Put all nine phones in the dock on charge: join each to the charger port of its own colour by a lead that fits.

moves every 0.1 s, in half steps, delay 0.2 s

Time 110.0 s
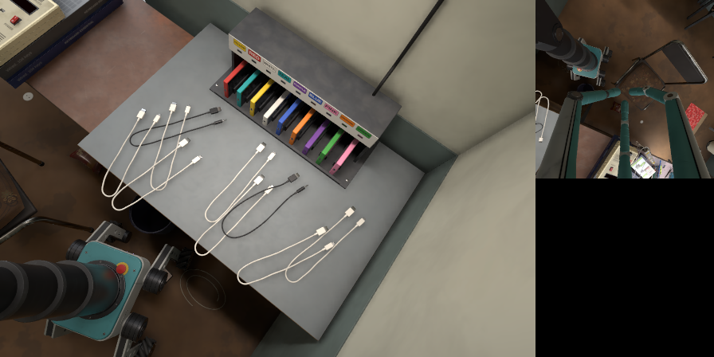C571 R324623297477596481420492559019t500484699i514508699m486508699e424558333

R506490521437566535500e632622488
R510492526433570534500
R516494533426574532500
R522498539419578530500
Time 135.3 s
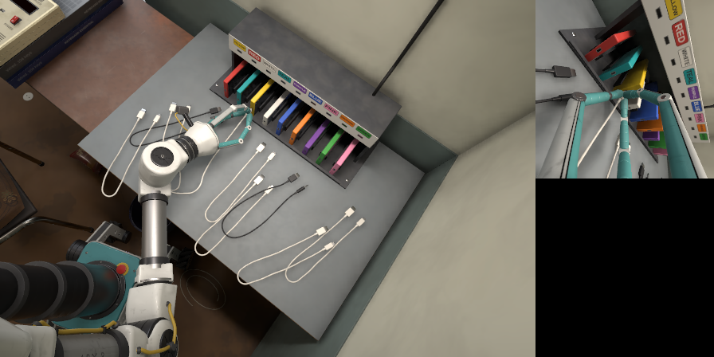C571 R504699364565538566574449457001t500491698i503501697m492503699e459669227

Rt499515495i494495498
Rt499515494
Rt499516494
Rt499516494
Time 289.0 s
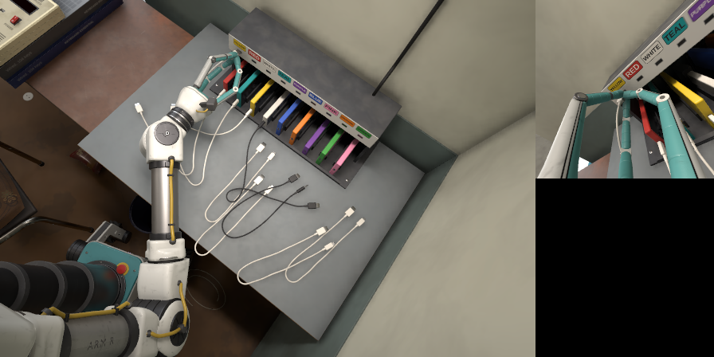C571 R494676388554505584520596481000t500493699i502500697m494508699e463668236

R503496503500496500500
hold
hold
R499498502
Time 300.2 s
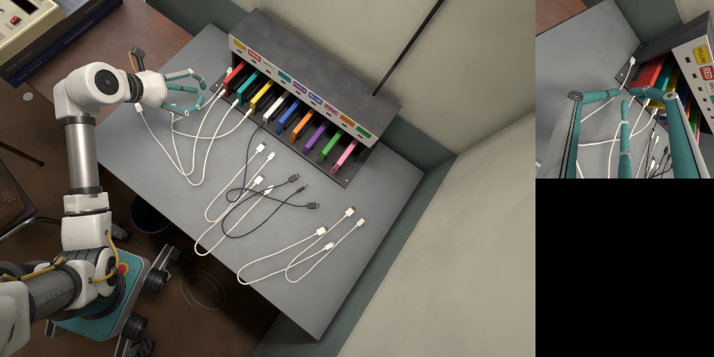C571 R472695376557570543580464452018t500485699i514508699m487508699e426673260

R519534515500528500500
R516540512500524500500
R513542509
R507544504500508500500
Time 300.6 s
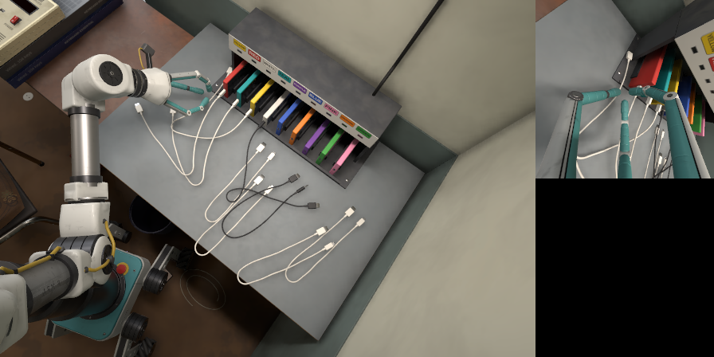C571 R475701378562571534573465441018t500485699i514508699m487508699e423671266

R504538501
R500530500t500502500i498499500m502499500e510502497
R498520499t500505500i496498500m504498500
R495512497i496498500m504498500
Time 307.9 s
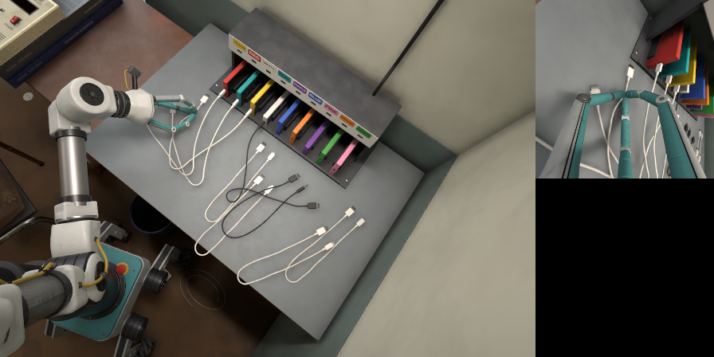C571 R464709367563571532571465438000t500495700i504504701m495504701e421674256

R475500472
R482500480
hold
hold
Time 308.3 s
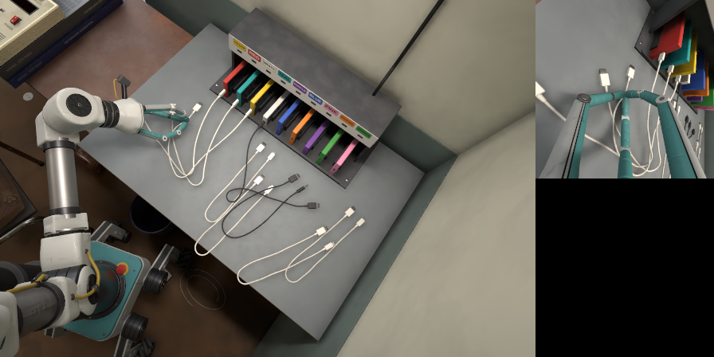C571 R459709361563571532570465438000t500495700i504504701m495504701e418674249

hold
hold
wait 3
Rt500506497i492494496m508494496
Rt500499498i499498497m501498497
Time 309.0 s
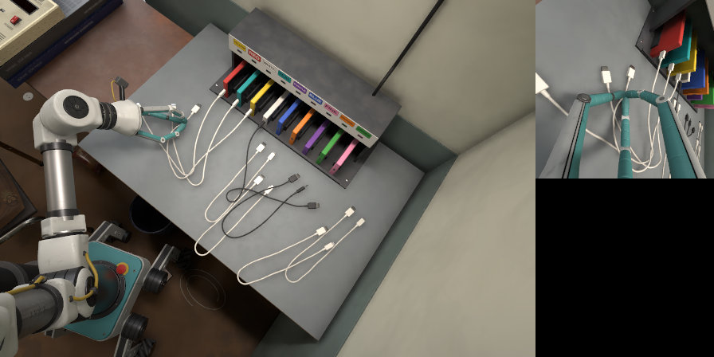C571 R459709360563571532570465438000t500495700i504504701m495504701e417674249

Rt500492499i507503498m493502498
Rt500489500i510504499m491504499
Rt500489501i509505500m491504500
Rt500489501i505502500m492503501
Rt500490502i501501500
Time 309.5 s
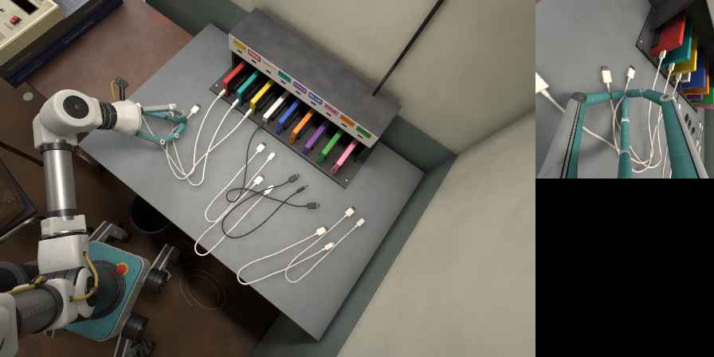C571 R459709360563571532570465438011t500490698i512507699m490507698e417674249

Rt500491502m494502501
Rt500498501i497498499m500499500
Rt500501500i495497498m504497499
R498498499t500502500
R498494499i497498499
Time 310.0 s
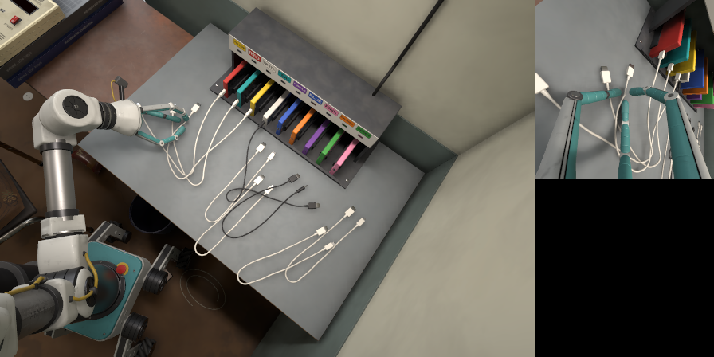C571 R459709360563571532570465438016t500486698i513507699m487509698e417674249

R499484498t500495502i504502502m496502502e507500504
R498472499
R499468498500496500500t500497502
R499472498502490501500t500500501
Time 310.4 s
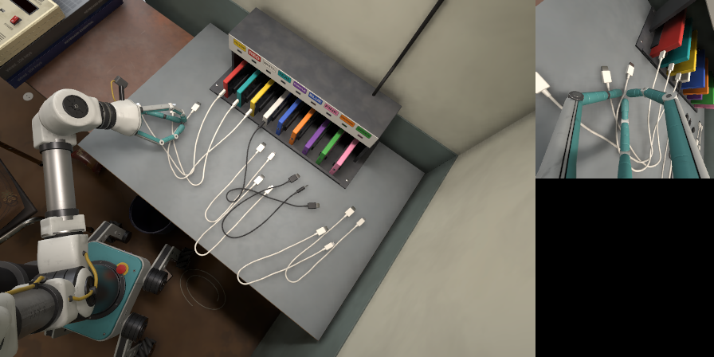C571 R458708360563571532571465438012t500486698i510506698m490506698e417675249

R503478497505480503500t500501500
R507478494508470506500
R508476493511460509500
R511474495512456511500e571502431
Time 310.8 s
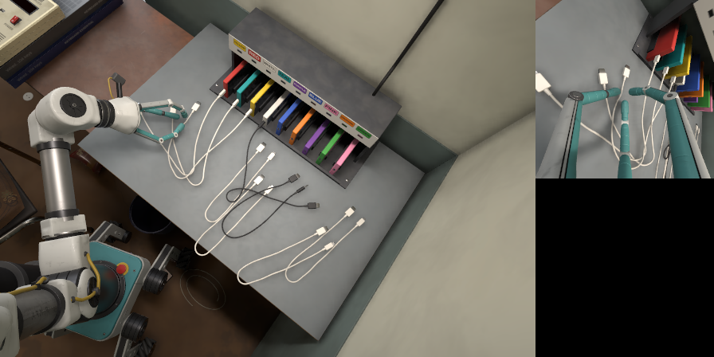C571 R458704360560571537575467443019t500484700i514508699m486508700e421675245

R511474495512454511500e582498430
R513476496512454511500e589492434
R514478498511458509500
R514482498510464507500
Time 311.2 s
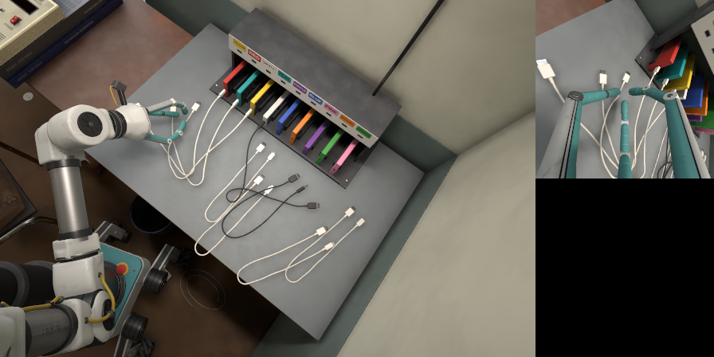C571 R460701360545571554588474460019t500484700i514508699m486508700e432675234

R512488499508472506500
R511494501
R508498500
R504500501501496502500
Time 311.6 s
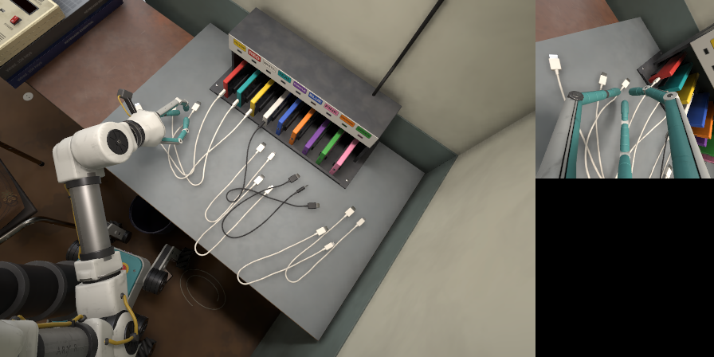C571 R461698361531570565595480477019t500484700i514508699m486508700e442673227

hold
R498498499
hold
hold
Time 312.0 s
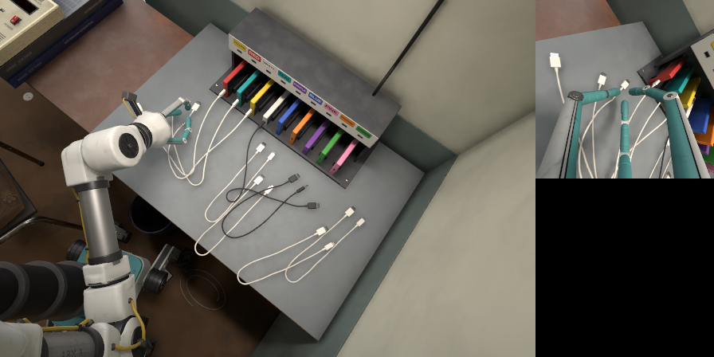C571 R462698361528570566596481479019t500484700i514508699m486508700e443673227

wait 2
R503500510499498498500t500503499i498499499m502499499
R511504522499494498500t500507498i493496498m507496498
R519510536502490499500t500501500i499500500m501499500
R525516543502488499500t500504499i495497499m505497499
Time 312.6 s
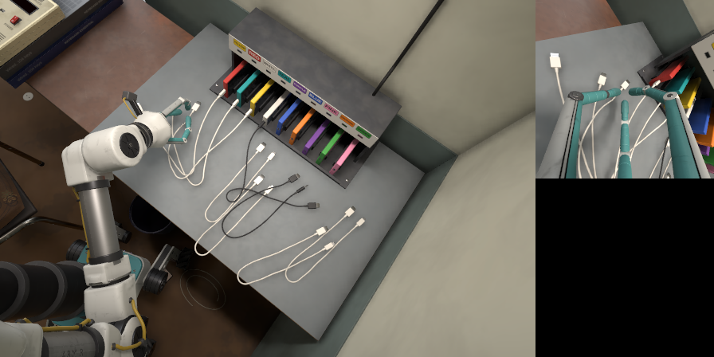C571 R463699362528570566596481480013t500487699i511506698m488507699e444673228

R526524545502486499500t500498501i502501501m498501501e547490524
R524532539500486500500
R517532528500488500500
R509530516500490500500
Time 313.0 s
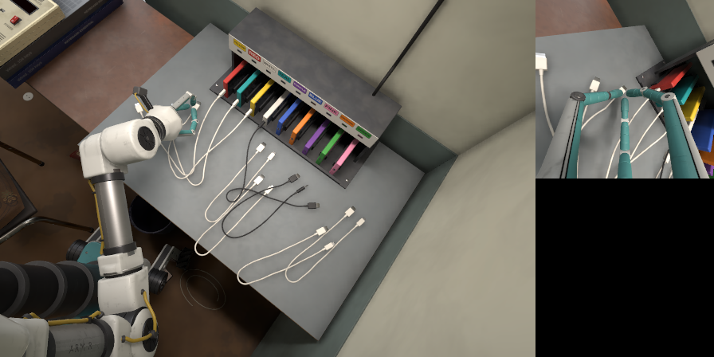C571 R466702369524569568597481486010t500488699i510505699m490506699e448672231

R502524508
R501518502
R498512499
R498504499
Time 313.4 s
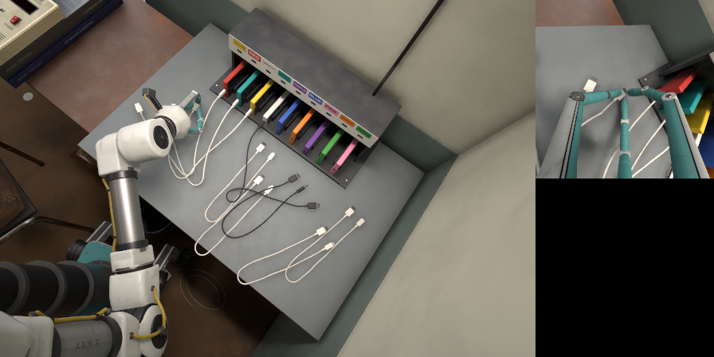C571 R468707372520570569598481491013t500487699i511506699m489507699e453671232

hold
hold
R498502501499500496500t500496500i503502500m498501500
R496500501496500495500t500495500
R492500502496500493500t500495501m498501500
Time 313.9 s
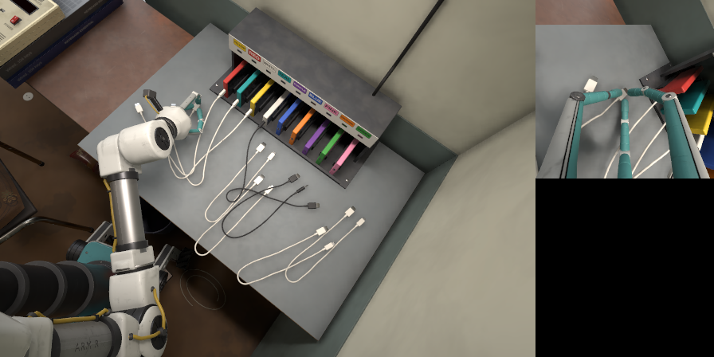C571 R468707372520569569598480491014t500487699i512507699m488507699e453671232

R488502503495500491500t500495501
R488502501498502486500t500497501
R488504501499502482500t500498501
R489502499501502477500
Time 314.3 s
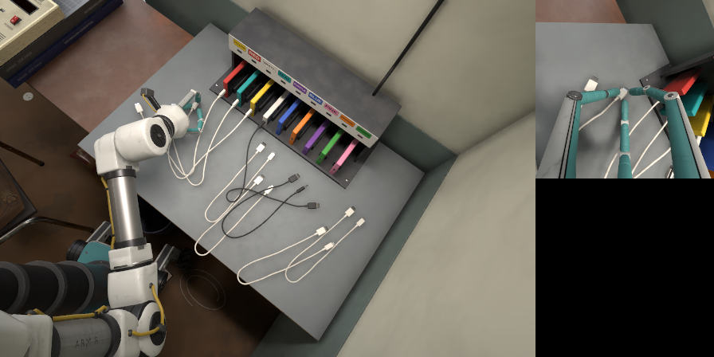C571 R467708372523570568597476491021t500482699i514508699m486508699e451672234

R489502499505500476500t500501500
R487506498512500476500t500504499i496498499m504498499e477504480
R484510496515500479500t500508497i491495497m509495497
R486508496513500486500t500501500i500500501m499500501
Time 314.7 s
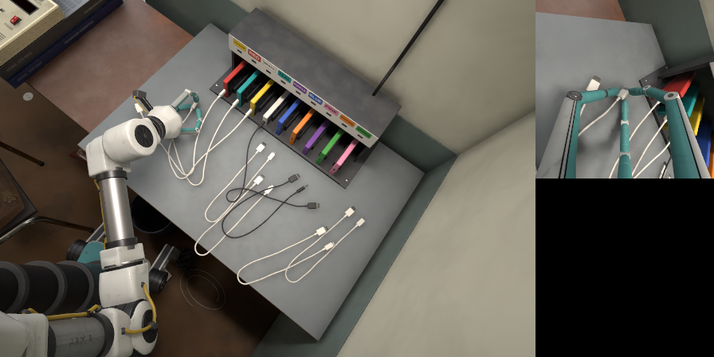C571 R466708372531566568593466490020t500482700i514508699m487508699e448672234

Rt500498501
Rt500496502i504502502m494503502
R498500499502500499500t500499501i499499500m501499500
R498500499t500502501i495497500m504497500
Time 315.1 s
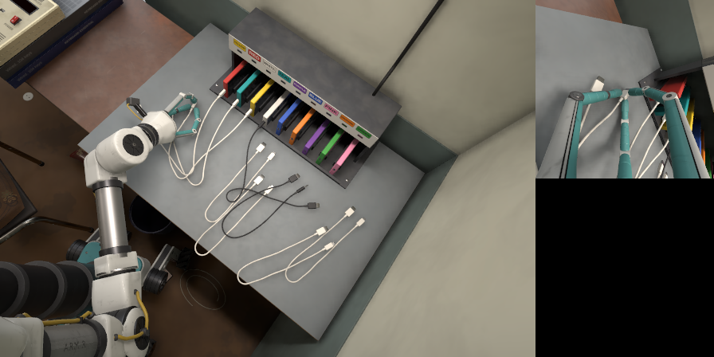C571 R465709372536559572590459488015t500487699i513508700m488507699e444673231

Rt500503501
Rt500504501i499500500m500499500
Rt500502499i494498498m504497498
Rt500505497i489494495m510494496
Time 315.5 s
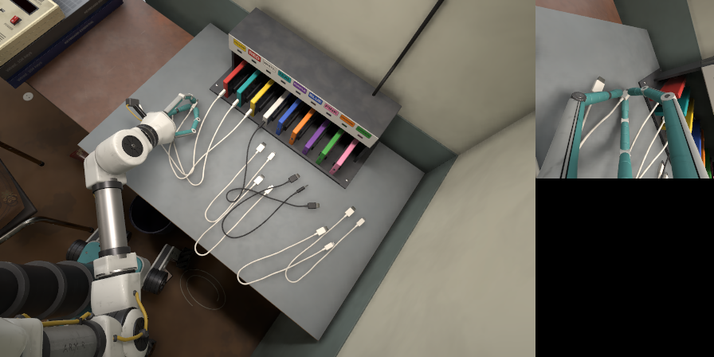C571 R465709372536558573590459488011t500489700i512506701m490507700e444673230

Rt500506496i487493494m512493495
R499498498i487494495
R499496498t500505498i488497496m510494496
hold
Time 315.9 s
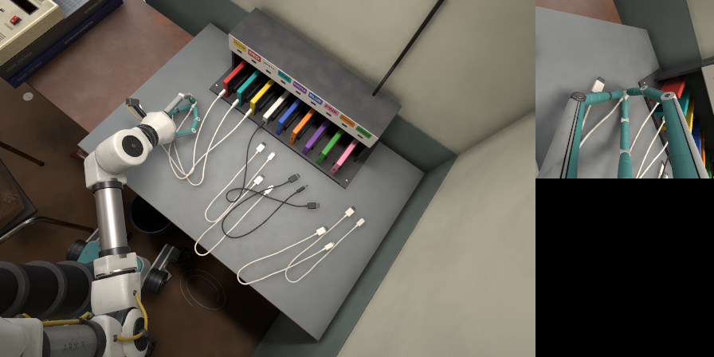C571 R465709372536558573590459488006t500491698i510503698m492506699e444673230

Ri490499498m508493497
R498496499t500503500i494501499m505494498
hold
hold
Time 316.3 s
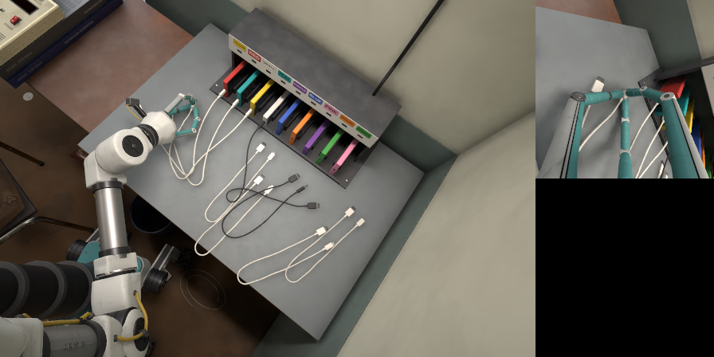C571 R465708372536559573591459488006t500491698i509504699m492506699e444673230

Ri496499499
R498494499
R498490501
R498482501
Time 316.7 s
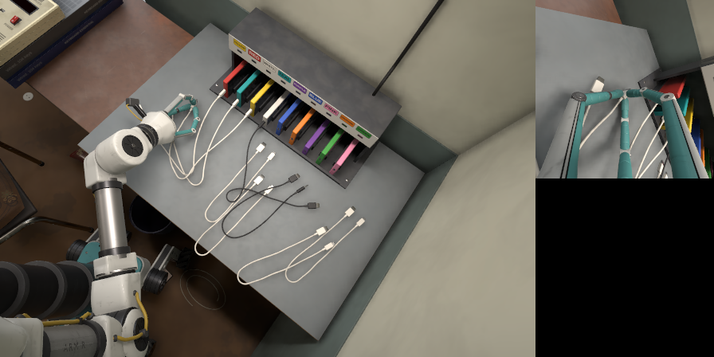C571 R465708372536559573591459488006t500490699i508505699m491505699e444673230

R498476501
R498474499t500504498i498498499
R498474499
R498478499
